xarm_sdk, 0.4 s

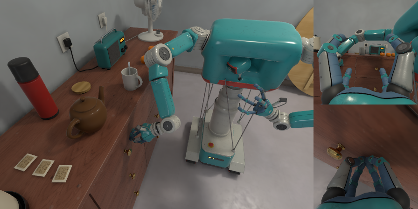R 568 -474 103, 13 -83 -55, -97 0 -24, 4, tips 0 -9 124, 6 0 122, 0 9 124, -9 0 123. L 312 14 252, 0 -86 52, -66 39 65, 111, tips 0 63 123, 62 0 123, 0 -62 123, -62 0 123. Camera 1022 -208 770, -71 -22 -67, -28 96 -2
right.set_servo_cartesian([567.7, -473.5, 103.2, -156.1, -53.3, -109.7])
right.set_gripper_position(26)
right.move_thumb(0.0, -8.6, 123.6)
right.move_index(6.1, 0.0, 122.1)
right.move_middle(0.0, 8.6, 123.6)
right.move_ring(-8.8, 0.0, 123.3)
left.set_servo_cartesian([312.3, 14.4, 252.2, 51.3, -34.1, 24.3])
left.set_gripper_position(749)
left.move_thumb(0.0, 62.6, 122.8)
left.move_index(62.2, 0.0, 123.1)
left.move_middle(0.0, -62.0, 123.0)
left.move_ring(-62.5, 0.0, 123.2)

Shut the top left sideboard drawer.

right.set_servo_cartesian([568.3, -489.8, 103.8, -155.5, -53.9, -110.6])
right.set_gripper_position(13)
right.move_thumb(0.0, -6.6, 122.6)
right.move_index(31.0, 0.0, 130.1)
right.move_middle(0.0, 8.5, 122.5)
right.move_ring(-7.8, 0.0, 123.4)
left.set_servo_cartesian([312.3, 13.8, 252.2, 51.3, -34.1, 24.3])
left.set_gripper_position(751)
left.move_thumb(0.0, 62.2, 122.8)
left.move_index(62.2, 0.0, 123.0)
left.move_middle(0.0, -62.2, 122.9)
left.move_ring(-62.4, 0.0, 122.9)
